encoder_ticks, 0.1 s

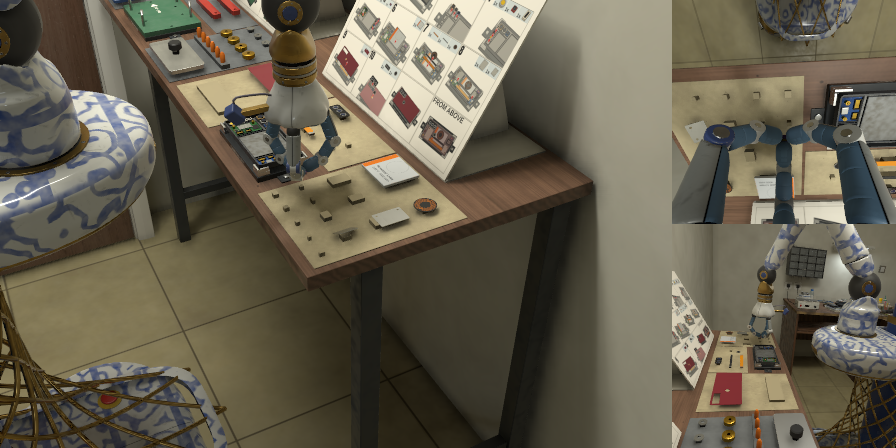R joints 13 28 -7 126 7 25 -82, 404 -123 838, 0 -1 -100, 55 84 -1, 7, tips 0 -11 133, 10 6 133, -10 6 133. Torso joints 526. Base. Camera 36 -980 1436, 36 72 -60, 89 -45 -2
2197,2371,1968,3484,2125,2337,1110,7,0,-11,133,10,6,133,-10,6,133,526,0,0,2048

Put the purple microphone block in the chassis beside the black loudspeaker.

2130,2369,1971,3485,2122,2337,1169,0,0,-3,127,-1,0,124,1,0,124,526,0,0,2048
